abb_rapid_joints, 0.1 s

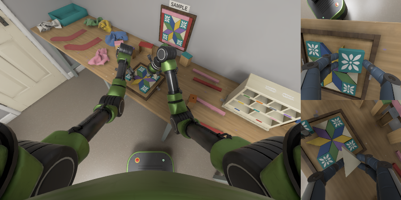R joints -16 29 100 29 -110 84, 650 -30 162, 48 -6 -87, 40 -87 29, 28, tips 0 -23 145, 12 22 146, -12 22 146. L joints -7 41 65 -25 -91 -124, 709 168 69, -12 -16 -98, 58 79 -20, 54, tips 0 36 145, 12 -36 147, -12 -36 147. Torso joints 598. Base. Head 0 60. Camera 103 1 746, 50 0 -87, 0 -100 0
T_ROB_R: MoveAbsJ [-16.4,29.5,99.8,29.2,-110.2,84.5], vmax, fine, tool0;
T_ROB_R: g_MoveTo 27.7;
T_ROB_R: Set_thumb [0.0,-22.9,145.2];
T_ROB_R: Set_index [11.5,21.7,146.4];
T_ROB_R: Set_middle [-11.5,22.1,145.9];
T_ROB_L: MoveAbsJ [-6.9,41.3,65.3,-24.8,-91.3,-123.7], vmax, fine, tool0;
T_ROB_L: g_MoveTo 54.5;
T_ROB_L: Set_thumb [0.0,35.6,145.0];
T_ROB_L: Set_index [11.5,-36.0,146.7];
T_ROB_L: Set_middle [-11.5,-35.9,146.5];
Set_torso [597.7];
Set_base [0.0,0.0,0.0];
Set_head [0.0,59.9];

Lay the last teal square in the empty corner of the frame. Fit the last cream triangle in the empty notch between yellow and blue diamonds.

T_ROB_R: g_MoveTo 13.2;
T_ROB_R: Set_thumb [0.0,-13.8,142.3];
T_ROB_R: Set_index [11.5,14.3,144.5];
T_ROB_R: Set_middle [-11.5,13.7,143.3];
T_ROB_L: MoveAbsJ [-7.1,40.4,64.5,-25.1,-89.4,-122.8], vmax, fine, tool0;
T_ROB_L: g_MoveTo 39.5;
T_ROB_L: Set_thumb [0.0,26.3,143.4];
T_ROB_L: Set_index [11.5,-27.8,145.8];
T_ROB_L: Set_middle [-11.5,-27.2,145.5];
Set_base [-0.2,-0.2,0.0];
Set_head [0.2,59.9];
